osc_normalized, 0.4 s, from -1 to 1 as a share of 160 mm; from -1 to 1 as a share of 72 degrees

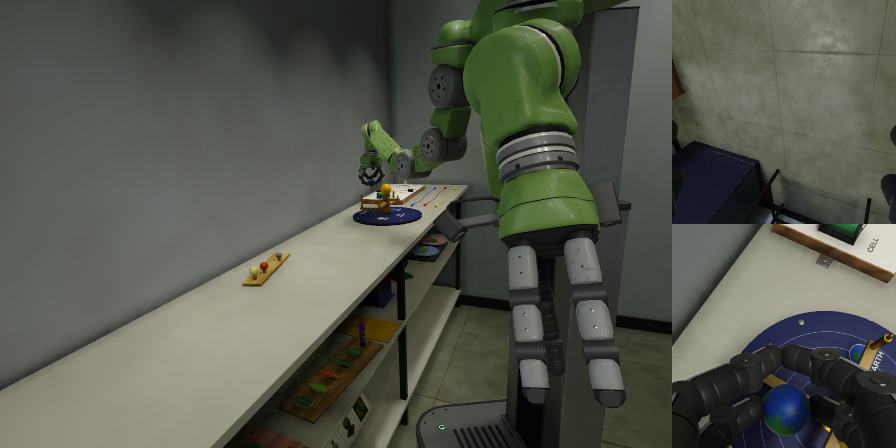R 244 -819 166, -1 -57 -82, -100 -1 1, 0, tips 18 -7 146, 18 6 146, -18 22 146, -18 -20 146. L 293 674 247, 4 49 -87, -54 -72 -44, 126, tips 18 74 147, 18 -74 147, -18 -74 147, -18 74 147. Base. Camera 470 925 437, -3 -97 -25, -100 5 -7

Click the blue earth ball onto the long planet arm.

[-0.409, -0.429, -0.055, -0.003, -0.006, -0.096, 1.00, 0.000, 0.000, 0.000, 0.000, 0.000, 0.000, 0.000, 0.000, 0.000, 0.000, 0.000, 0.000, 0.001, -0.002, 0.001, 0.000, 0.000, 0.000, -1.00, 0.000, 0.000, 0.000, 0.000, 0.000, 0.000, 0.000, 0.000, 0.000, 0.000, 0.000, 0.000, 0.000, 0.000, 0.000]
